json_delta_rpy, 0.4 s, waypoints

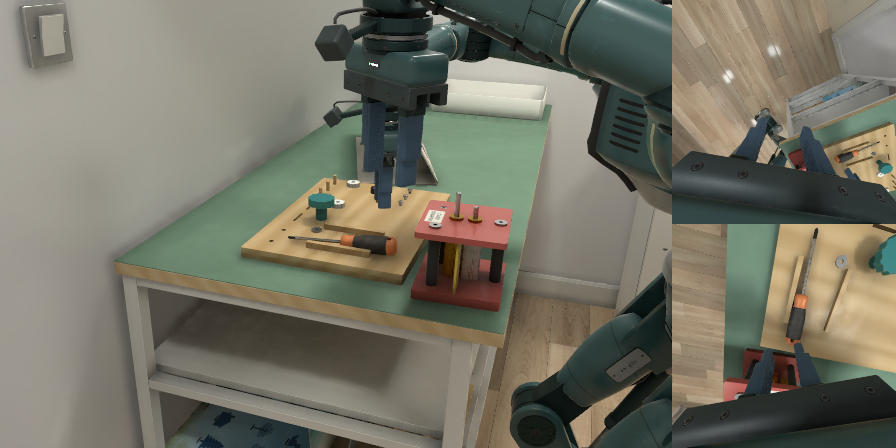R 472 -22 935, 0 -1 -100, 30 -95 1, 29. L 423 345 1105, 0 -1 -100, 69 -73 0, 46. Base. Camera 351 989 1310, 18 -90 -39, -98 -20 1

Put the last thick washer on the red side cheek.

{"right": {"position": {"x": 111.7, "y": -76.6, "z": -44.4}, "rotation": {"roll": -0.1, "pitch": -0.1, "yaw": 27.3}}, "left": {"position": {"x": 0.1, "y": 0.1, "z": -0.2}}, "base": {"forward": 0.0, "left": 0.1, "turn_left": 0.0}}
